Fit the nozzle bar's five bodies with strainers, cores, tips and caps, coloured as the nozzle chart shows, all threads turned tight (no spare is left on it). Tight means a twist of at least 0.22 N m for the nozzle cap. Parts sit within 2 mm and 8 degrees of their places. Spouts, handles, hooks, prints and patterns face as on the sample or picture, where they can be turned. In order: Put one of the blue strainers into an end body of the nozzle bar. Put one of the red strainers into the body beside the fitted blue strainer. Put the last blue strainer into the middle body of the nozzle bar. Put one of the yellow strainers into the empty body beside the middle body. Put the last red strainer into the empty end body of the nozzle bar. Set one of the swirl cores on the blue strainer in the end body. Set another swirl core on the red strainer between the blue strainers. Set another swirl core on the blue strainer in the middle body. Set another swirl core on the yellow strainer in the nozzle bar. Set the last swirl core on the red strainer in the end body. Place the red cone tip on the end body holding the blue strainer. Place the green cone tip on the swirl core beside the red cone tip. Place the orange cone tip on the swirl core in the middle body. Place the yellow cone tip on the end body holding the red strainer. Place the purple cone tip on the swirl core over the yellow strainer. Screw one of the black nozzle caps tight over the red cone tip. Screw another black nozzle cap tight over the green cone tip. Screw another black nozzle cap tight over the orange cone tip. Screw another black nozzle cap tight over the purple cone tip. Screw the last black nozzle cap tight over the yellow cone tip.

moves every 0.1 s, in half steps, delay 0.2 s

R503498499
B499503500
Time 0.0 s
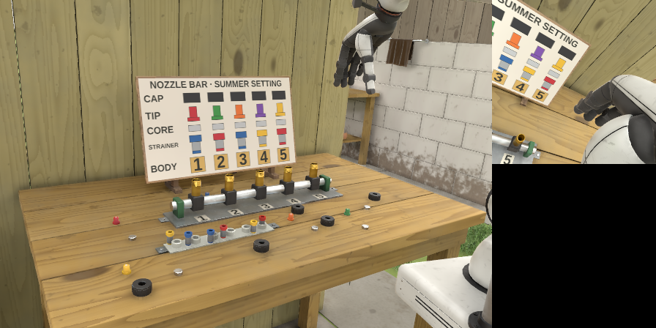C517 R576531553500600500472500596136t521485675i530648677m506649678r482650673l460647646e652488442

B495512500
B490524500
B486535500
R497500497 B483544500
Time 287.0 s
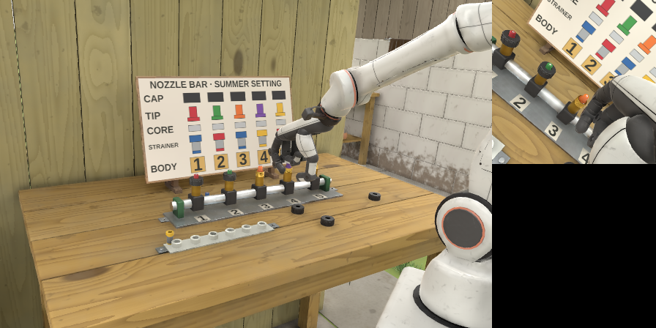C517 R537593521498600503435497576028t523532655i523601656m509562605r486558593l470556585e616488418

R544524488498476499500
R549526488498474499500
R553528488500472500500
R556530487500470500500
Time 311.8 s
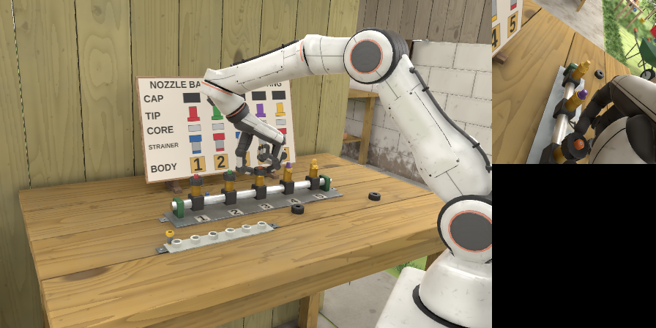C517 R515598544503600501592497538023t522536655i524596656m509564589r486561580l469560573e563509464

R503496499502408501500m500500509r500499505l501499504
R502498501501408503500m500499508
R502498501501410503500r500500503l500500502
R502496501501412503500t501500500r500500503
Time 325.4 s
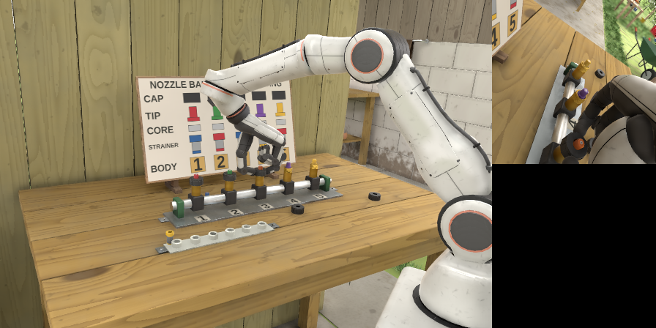C517 R515598544502600501593497536018t523539654i524592657m509564589r486560580l469559572e563508464

hold
Ri500503500m500499502r500500502l500499501
R500498500500498500500m500499508r500497504l501496504
R502498501500468500500i500501500m500499508r500498508l501497507
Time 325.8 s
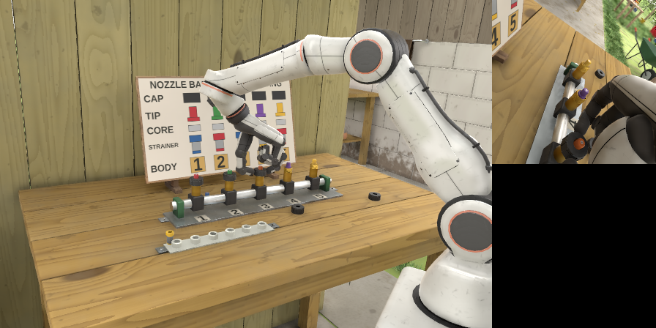C517 R515598544503600501593497536022t523536654i524595656m509564589r486560580l469559572e563509464

R504498502500430500500t501501500m500500509l501499505
R504496500502412501500m500500508r500500504l501500504
R504496500502410501500m500499507r500500503l500501505
R503498499501408503500r500500503
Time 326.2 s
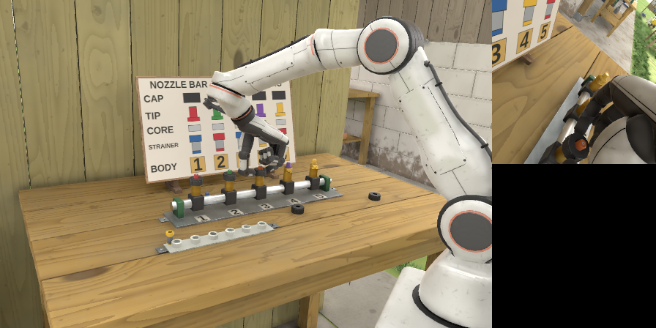C517 R515598545503600501570497571022t524537654i524597656m509563600r486558587l470556579e572500457

R502496501501408503500m500499502r500500503l500500504
R502496501501412503500r500500503
R504496502501422503500r500500503
R504498500501430503500l501499501
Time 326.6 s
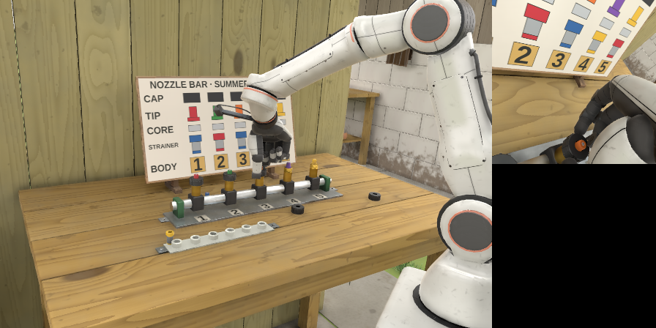C517 R515599545502600502517498599021t524537654i524597656m509562605r486557591l469556583e584493449

R503496499501440503500
R502496501501452503500
R504496502500458504500m499500501
R504498502500464504500
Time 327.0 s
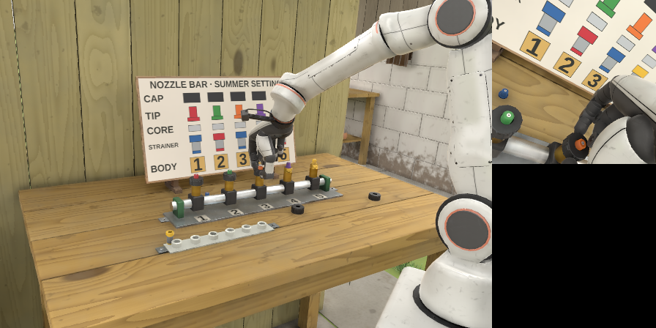C517 R515598545500600502464498593021t524537654i524597656m509561605r486557593l470555585e594490445

R502496501501466503500
R502498501499468502500
R502498501499470502500
R502498501499470502500
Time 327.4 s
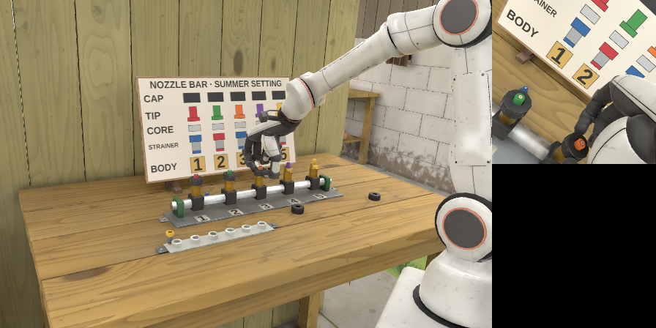C517 R515598545499600502440498580021t524537654i524597656m508561606r486557593l470555585e596490445

R500498500499468502500
R500498500499466502500
R500498500499462502500
R500498500499458502500
